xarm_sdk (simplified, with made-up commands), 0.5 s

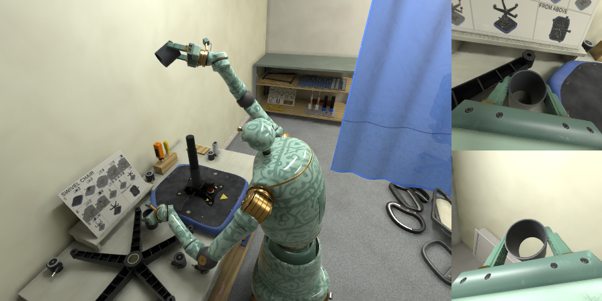R 601 -13 1518, 90 33 27, 43 -66 -61, 70. L 741 247 722, 81 -16 -56, -19 -98 0, 64. Base. Camera -35 898 1745, 34 -75 -57, -92 -38 -5
right.set_servo_cartesian([601.4, -13.4, 1518.2, -66.0, -48.0, -88.0])
right.set_gripper_position(541)
left.set_servo_cartesian([741.1, 247.0, 722.1, 180.0, -56.0, -11.2])
left.set_gripper_position(494)
base.move(0.0, 0.0, 0.0)

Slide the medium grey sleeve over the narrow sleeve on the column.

right.set_servo_cartesian([601.2, -13.6, 1518.4, -66.0, -48.0, -88.0])
right.set_gripper_position(519)
left.set_servo_cartesian([741.2, 247.2, 754.9, 180.0, -56.1, -11.2])
left.set_gripper_position(471)
base.move(0.0, 0.2, 0.0)
